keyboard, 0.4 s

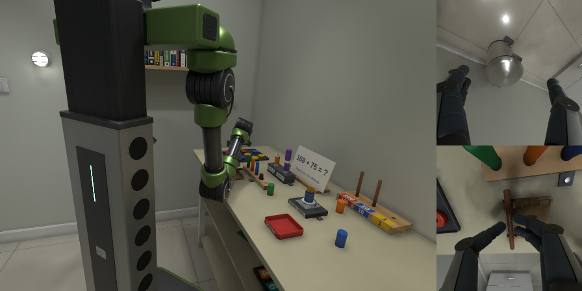R 104 457 1149, -2 100 6, 29 6 -96, 12, tips 0 -14 143, 12 15 145, -12 15 145. L -544 649 1430, -30 96 -1, -67 -21 -71, 126, tips 0 75 145, 12 -74 147, -12 -74 147. Base. Camera 1292, 2 30 95, 100 -5 0

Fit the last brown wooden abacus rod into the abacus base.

R> f18 j1 x4 thumb 0 -1 2 index 0 0 1 middle 0 1 1
